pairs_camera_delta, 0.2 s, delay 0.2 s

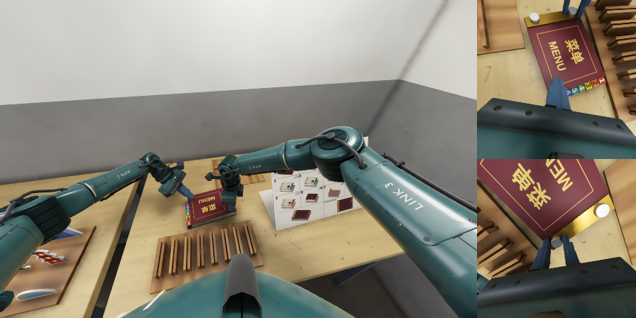R -27 184 642, 0 77 64, 12 -64 76, 24. L -203 156 671, 59 68 43, -19 64 -75, 0. Base. Head 1 40. Camera 602, 0 -76 -64

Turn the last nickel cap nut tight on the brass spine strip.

R: position x=+0 y=-7 z=-6 rotation rx=+0.0 ry=+0.2 rz=+0.1 grip=+15 | L: position x=-39 y=-27 z=-40 rotation rx=-0.2 ry=+0.1 rz=-0.2 grip=+23 | base forward=+0 left=+0 turn_left=+0.0
